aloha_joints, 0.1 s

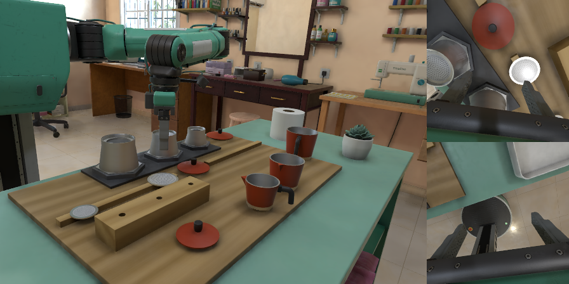R joints 108 52 -80 132 -65 100 -97, 381 -197 266, 1 0 -100, 0 -100 0, 110. L joints 97 57 -99 120 -88 86 -61, 495 255 107, -1 0 -100, 83 -56 -1, 85. Torso joints 593. Base. Camera 1099 -144 337, -69 65 -31, 67 74 6
[1.695, 0.991, -1.720, 2.088, -1.529, 1.499, -1.073, 0.78, 1.893, 0.914, -1.392, 2.312, -1.137, 1.749, -1.687, 1.00, 0.593, 0.000, 0.000, 0.000]

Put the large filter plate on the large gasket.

[1.670, 0.888, -1.736, 1.978, -1.548, 1.462, -1.079, 0.78, 1.897, 0.913, -1.389, 2.309, -1.130, 1.752, -1.687, 1.00, 0.590, 0.000, 0.000, 0.000]
